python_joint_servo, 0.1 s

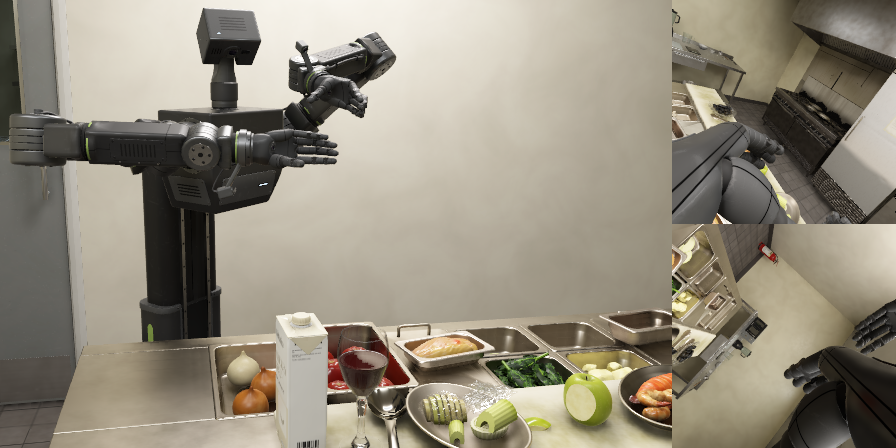R joints 35 99 -31 131 -63 0 73, 502 -273 417, 100 -1 -4, 1 100 0, 81, tips 13 -10 103, 18 89 104, 3 90 105, -10 90 102, -24 88 86. L joints 135 23 -96 126 -126 67 -5, 431 -100 513, 39 -85 -34, -91 -42 1, 81, tips 13 10 103, 18 -89 104, 3 -90 105, -11 -90 102, -24 -88 86. Torso joints 843. Camera 1177 -1268 572, -52 82 -22, 84 54 2
right.servo_j([0.604, 1.725, -0.535, 2.291, -1.105, 0.005, 1.272])
right.gripper.move(0.081)
right.move_thumb(0.013, -0.010, 0.103)
right.move_index(0.018, 0.089, 0.104)
right.move_middle(0.003, 0.090, 0.105)
right.move_ring(-0.010, 0.090, 0.102)
right.move_little(-0.024, 0.088, 0.086)
left.servo_j([2.360, 0.403, -1.669, 2.200, -2.193, 1.170, -0.086])
left.gripper.move(0.081)
left.move_thumb(0.013, 0.010, 0.103)
left.move_index(0.018, -0.089, 0.104)
left.move_middle(0.003, -0.090, 0.105)
left.move_ring(-0.011, -0.090, 0.102)
left.move_little(-0.024, -0.088, 0.086)
torso.move(0.843)

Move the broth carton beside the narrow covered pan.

right.servo_j([0.607, 1.555, -0.700, 2.230, -0.777, -0.450, 1.790])
right.move_ring(-0.011, 0.090, 0.102)
left.servo_j([2.360, 0.403, -1.669, 2.201, -2.193, 1.170, -0.085])
